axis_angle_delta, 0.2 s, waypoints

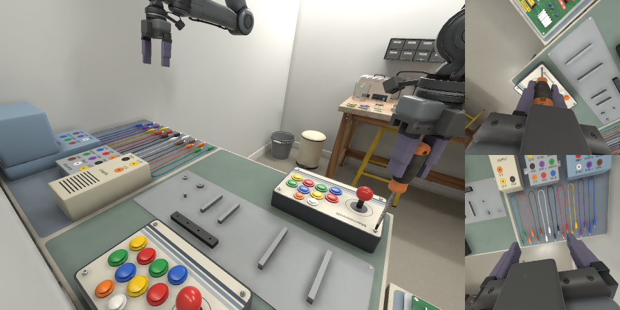R 275 -290 325, 17 0 -99, 0 -100 0, 94. L 302 463 210, 4 2 -100, 63 -78 1, 32. Base. Camera 753 401 400, -71 -52 -48, -60 80 4

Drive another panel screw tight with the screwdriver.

left position: 0.1 0.0 0.1; rotation: 0.04 -0.09 1.00 0.7; gripper: 2.3
base: 0.0 0.0 0.0
